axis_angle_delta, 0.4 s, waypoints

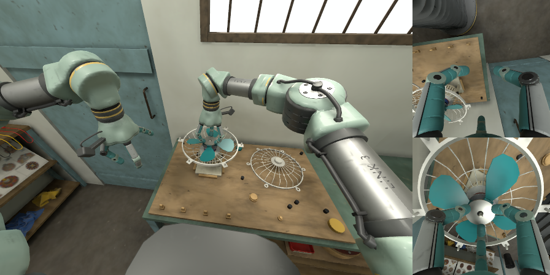R 567 56 203, 0 0 -100, -100 3 0, 44, tips 0 -31 146, 26 15 146, -26 14 146. L 364 278 270, 0 0 -100, -38 92 0, 102, tips 0 34 146, 29 -17 146, -95 -55 130. Base. Camera 111 14 593, 76 10 -64, 13 -99 0

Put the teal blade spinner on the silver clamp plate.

right position: 0.0 0.0 2.9; gripper: 7.3; thumb: 0.0 -1.4 0.0; index: 1.3 0.7 0.0; middle: -1.3 0.8 0.1
left position: 0.0 0.0 0.0; gripper: 10.2; thumb: 0.0 0.0 0.0; index: -0.1 0.0 0.0; middle: 0.0 0.0 0.0
base: 0.0 0.0 0.0
